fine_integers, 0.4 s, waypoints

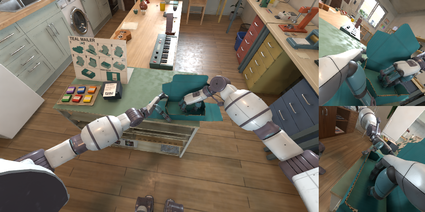R 605 -111 822, -2 3 -100, -5 100 4, 25, tips 22 33 151, 30 75 151, 6 81 152. L 602 -1 841, 10 -94 -33, -99 -11 -1, 119, tips 7 33 140, 34 -172 123, 6 -138 152. Base. Head 8 55. Camera 137 10 1504, 57 8 -82, 14 -99 0
60467,-11124,82247,847,-31181,-548,2515,2213,3269,15134,2978,7508,15148,586,8140,15234,60234,-75,84140,15442,-13924,11014,11900,718,3295,13999,3384,-17228,12318,564,-13751,15223,0,0,0,1413,9609

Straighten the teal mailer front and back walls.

60962,-10678,81673,956,-28467,-912,4352,2007,2327,15417,2979,8841,15488,593,8937,15476,60170,-440,83929,15482,-13989,10932,11900,718,2871,14232,3396,-17225,12244,570,-12359,15491,-6,23,4,1302,9432
